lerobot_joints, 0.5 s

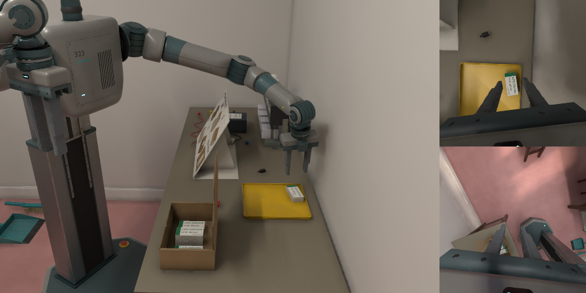R joints 107 71 -80 117 107 -110 -42, 465 -422 478, 0 0 -100, -100 0 0, 40. L joints 71 35 -85 62 -110 87 -20, 711 389 112, -8 21 -97, 76 65 8, 58. Torso joints 765. Base. Camera 1137 -848 817, -48 77 -43, 85 53 0
{"right_j1.pos": 106.7, "right_j2.pos": 71.3, "right_j3.pos": -80.2, "right_j4.pos": 116.5, "right_j5.pos": 106.6, "right_j6.pos": -110.0, "right_j7.pos": -41.5, "right_grip.pos": 31, "left_j1.pos": 71.1, "left_j2.pos": 35.0, "left_j3.pos": -84.5, "left_j4.pos": 62.0, "left_j5.pos": -110.0, "left_j6.pos": 87.4, "left_j7.pos": -20.4, "left_grip.pos": 45, "t1.pos": 765.0, "forward.pos": 0.0, "left.pos": 0.0, "turn_left.pos": 0.0}

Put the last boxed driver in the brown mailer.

{"right_j1.pos": 106.7, "right_j2.pos": 71.4, "right_j3.pos": -80.2, "right_j4.pos": 116.6, "right_j5.pos": 106.7, "right_j6.pos": -110.0, "right_j7.pos": -41.5, "right_grip.pos": 31, "left_j1.pos": 65.7, "left_j2.pos": 29.1, "left_j3.pos": -85.5, "left_j4.pos": 50.1, "left_j5.pos": -111.6, "left_j6.pos": 79.4, "left_j7.pos": -24.2, "left_grip.pos": 45, "t1.pos": 765.1, "forward.pos": 0.0, "left.pos": 0.0, "turn_left.pos": 0.0}
